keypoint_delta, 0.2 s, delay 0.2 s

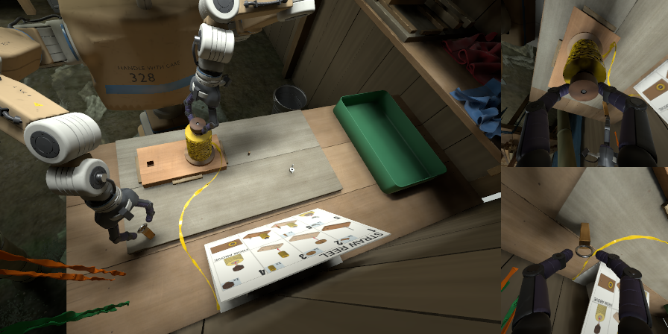R -186 624 137, 20 97 -13, 54 0 84, 35, tips 0 -26 146, 0 25 147. L -66 539 417, -17 97 -17, 76 2 -65, 36, tips 0 26 146, 0 -27 146. Base. Camera 1558, 14 87 47, 99 -16 0

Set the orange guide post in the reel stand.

R499536500510500514492500485t500510500i500491500 L500514500489501509511501490t500477491i500533487 B500500500
